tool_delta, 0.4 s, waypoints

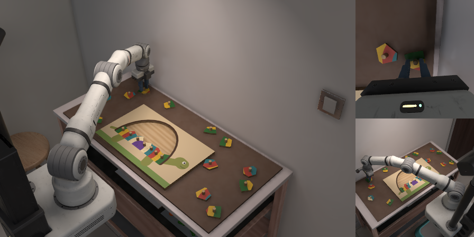R -211 1230 1735, -4 100 5, 71 -1 70, 24. Base. Camera 2068, -2 64 77, 100 3 0

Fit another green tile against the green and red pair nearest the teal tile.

R499501501500500501476 B500500500
